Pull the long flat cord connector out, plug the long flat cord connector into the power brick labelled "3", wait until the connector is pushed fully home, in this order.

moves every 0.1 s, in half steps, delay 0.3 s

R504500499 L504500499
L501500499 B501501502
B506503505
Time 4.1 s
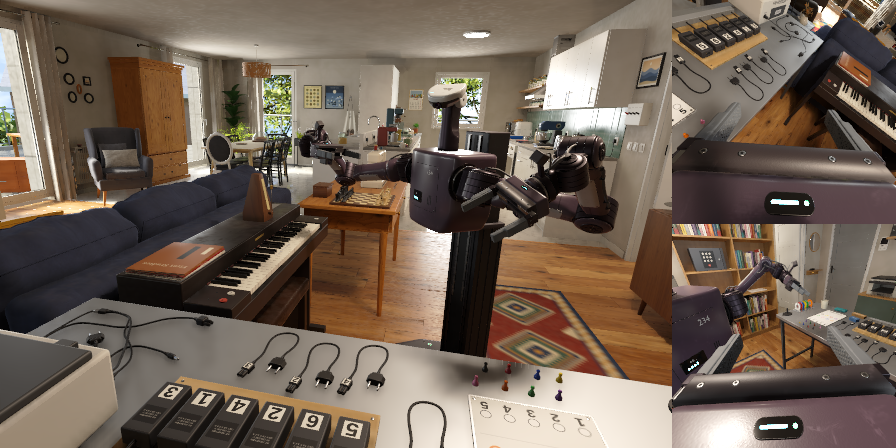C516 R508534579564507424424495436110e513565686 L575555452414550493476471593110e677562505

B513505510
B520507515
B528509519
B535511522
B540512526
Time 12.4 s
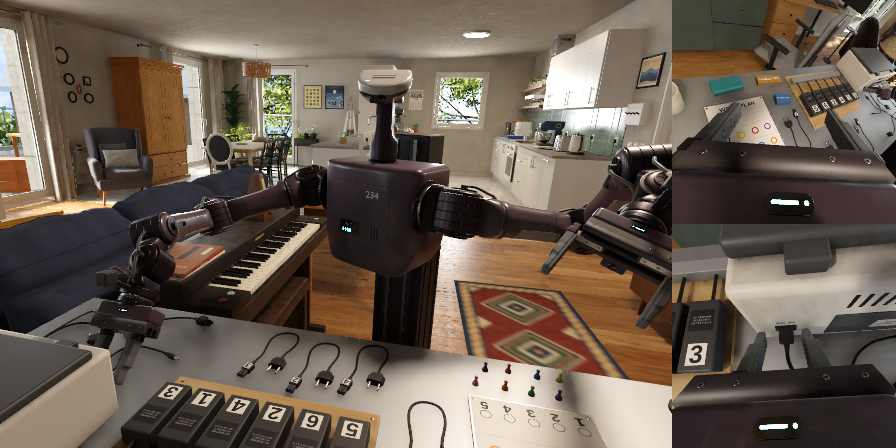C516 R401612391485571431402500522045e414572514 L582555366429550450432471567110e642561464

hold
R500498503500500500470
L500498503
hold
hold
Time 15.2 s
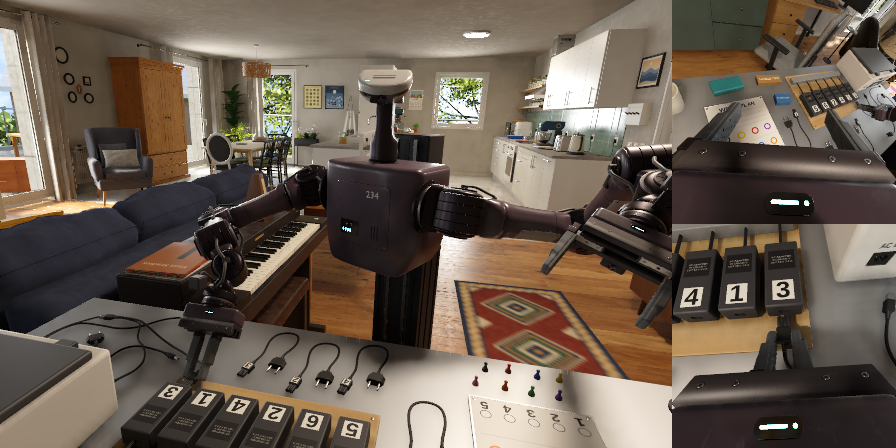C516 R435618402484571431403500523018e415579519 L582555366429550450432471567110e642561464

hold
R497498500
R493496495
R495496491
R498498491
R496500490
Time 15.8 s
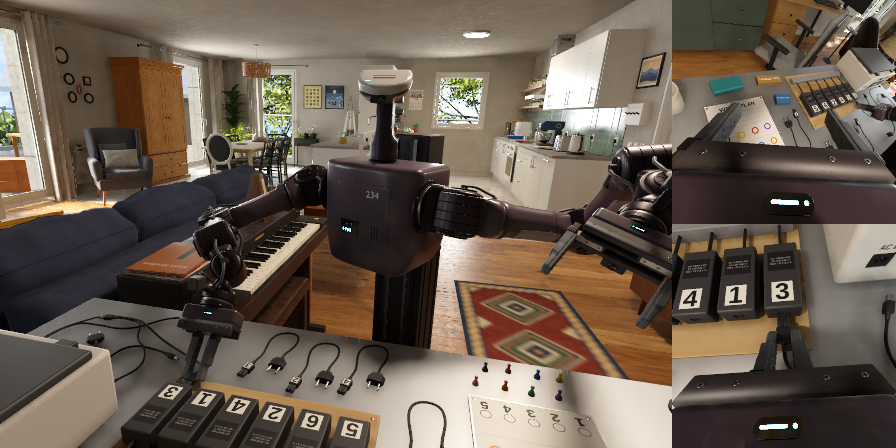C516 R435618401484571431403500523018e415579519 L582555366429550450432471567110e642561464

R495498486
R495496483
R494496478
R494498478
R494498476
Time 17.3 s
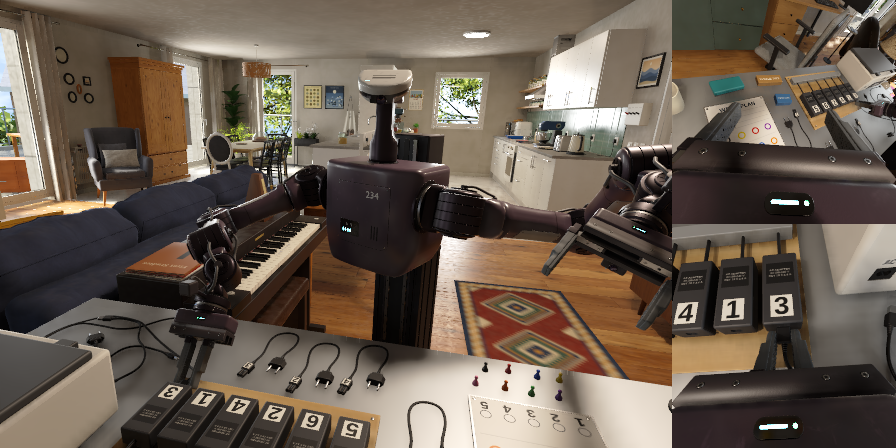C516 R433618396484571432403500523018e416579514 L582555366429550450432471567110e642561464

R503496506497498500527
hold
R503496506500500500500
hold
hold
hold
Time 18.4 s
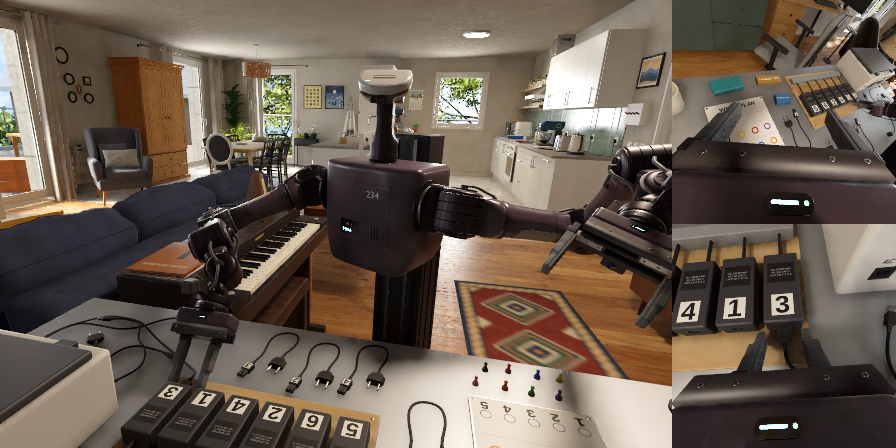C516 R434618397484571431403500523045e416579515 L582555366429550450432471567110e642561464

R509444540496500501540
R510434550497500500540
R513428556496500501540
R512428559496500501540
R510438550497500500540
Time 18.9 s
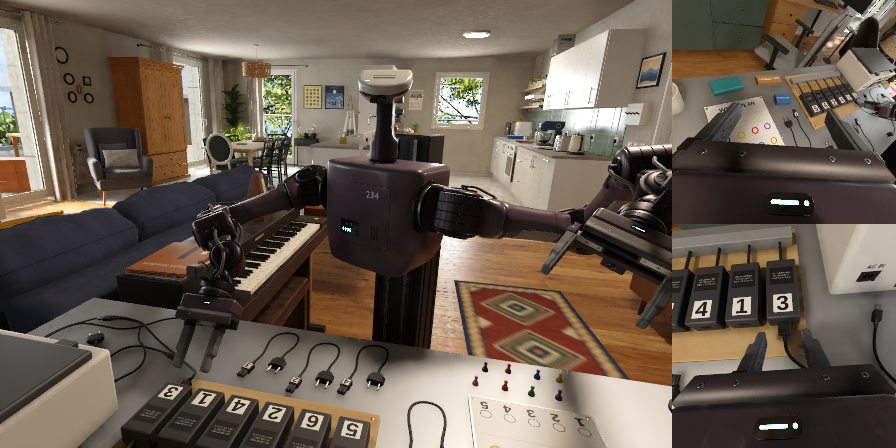C516 R435611402484569430403500523045e414577519 L582555366429550450432471567110e642561464

R508456536499500501540e489468512
R505476520e493474507
hold
hold
hold
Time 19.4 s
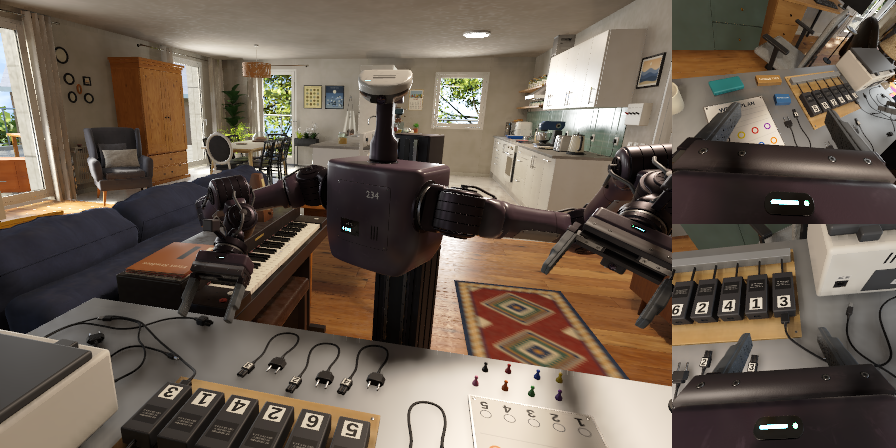C516 R438594416483566427403500522085e411569526 L582555366429550450432471567110e642561464

hold
hold
hold
hold
hold
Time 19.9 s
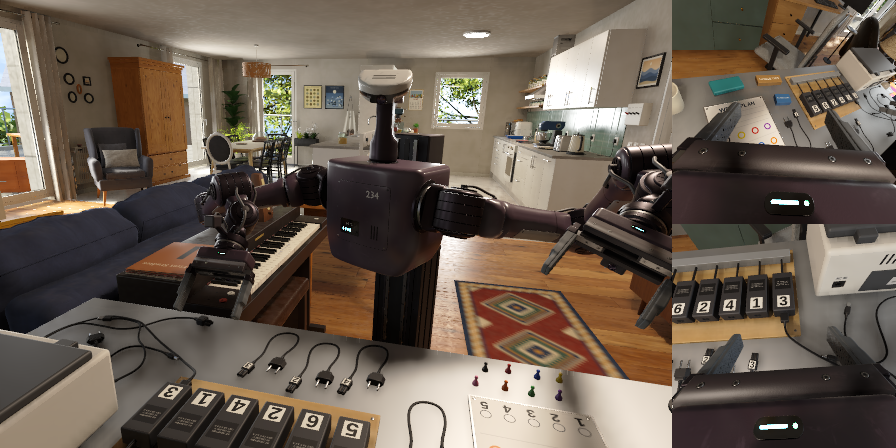C516 R438593416483567427403500522110e410568526 L582555366429550450432471567110e642561464

hold
hold
hold
hold
hold
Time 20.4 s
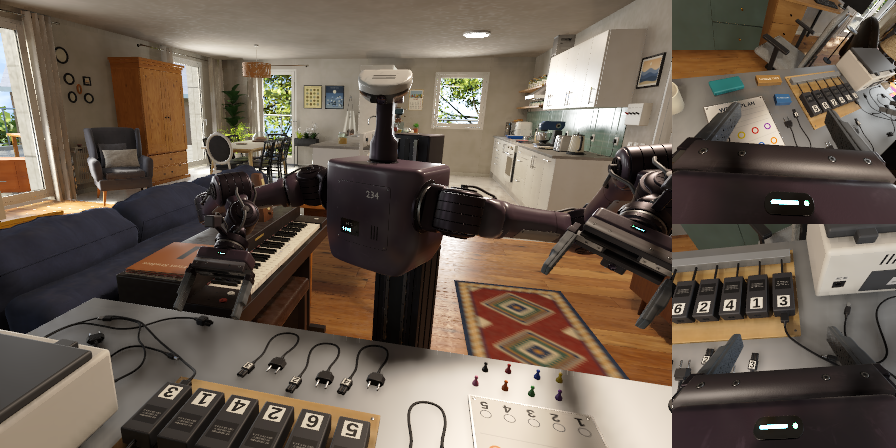C516 R438593416483567427403500522110e410568526 L582555366429550450432471567110e642561464

hold
hold
hold
hold
hold
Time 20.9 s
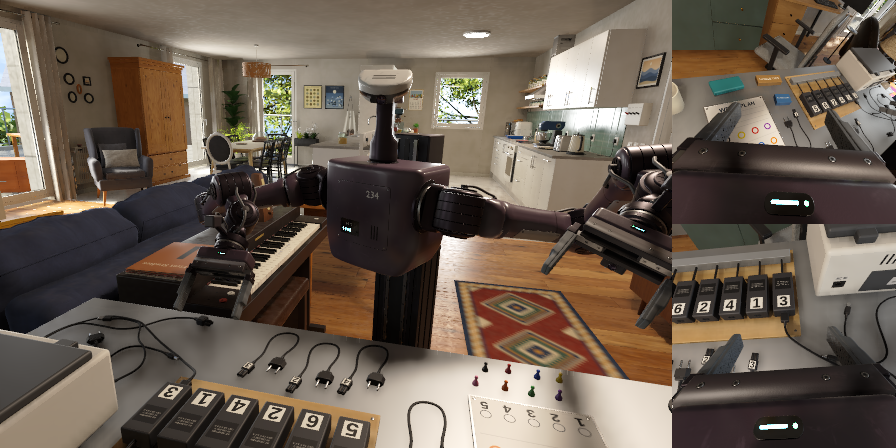C516 R438593416483567427403500522110e410568526 L582555366429550450432471567110e642561464

hold
hold
hold
hold
hold
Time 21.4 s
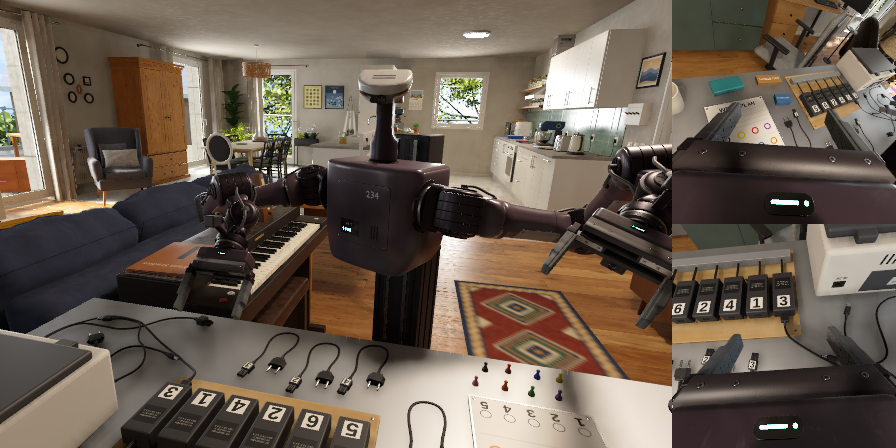C516 R438593416483567427403500522110e410568526 L582555366429550450432471567110e642561464

done
